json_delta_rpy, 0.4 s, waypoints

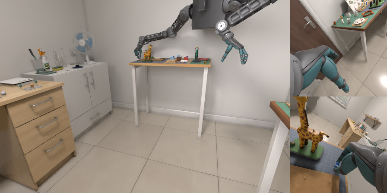R 349 -659 862, 1 8 -100, 91 41 5, 7, tips 15 30 125, 15 60 126, 7 44 65, -10 42 57. L 272 409 917, 7 -4 -100, 27 -96 6, 96, tips 15 12 123, 21 -106 124, 4 -106 125, -13 -107 122. Base. Camera 1229 984 1063, -47 -81 -34, -86 51 -3

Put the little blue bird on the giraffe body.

{"right": {"position": {"x": -3.7, "y": -8.4, "z": 1.1}, "rotation": {"roll": 0.0, "pitch": 0.0, "yaw": -15.3}, "grip": 0.00, "thumb": {"thumb_x": 0.8, "thumb_y": 10.2, "thumb_z": -2.4}, "index": {"index_x": 1.1, "index_y": -8.0, "index_z": -2.7}, "middle": {"middle_x": -0.1, "middle_y": -0.2, "middle_z": 0.2}, "ring": {"ring_x": 0.0, "ring_y": -0.8, "ring_z": 0.8}}, "left": {"position": {"x": 0.2, "y": -0.1, "z": 0.1}}}
